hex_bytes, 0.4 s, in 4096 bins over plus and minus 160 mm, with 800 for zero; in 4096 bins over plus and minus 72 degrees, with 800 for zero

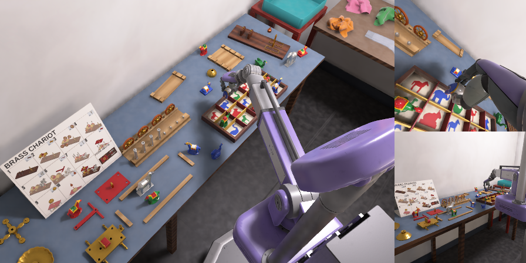R 213 1258 1131, 5 100 3, -71 1 70, 25, tips 15 25 122, 24 64 123, 6 66 123, -8 29 72, -16 30 62. Base. Camera 1405, 4 82 57, 100 -5 0

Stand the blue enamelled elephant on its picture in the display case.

80480A863800800800E3F800800800800800800800800800800800800800800800800800800
